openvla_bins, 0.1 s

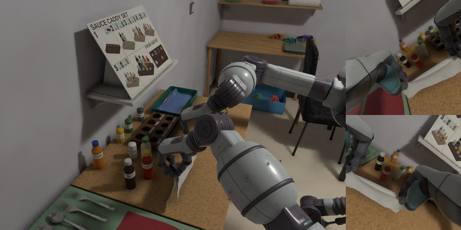R 67 91 1001, -6 83 55, -93 -24 27, 0, tips 21 40 152, 30 55 152, 6 54 151. L 0 185 854, -5 83 55, 94 23 -27, 0, tips 21 -40 151, 31 -55 152, 7 -54 151. Base. Camera 768, 0 -85 -53

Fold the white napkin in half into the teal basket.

131 121 134 129 127 129 0 128 128 128 128 128 128 128 128 128 131 121 134 128 128 129 0 128 128 128 128 128 128 128 128 128 128 128 128
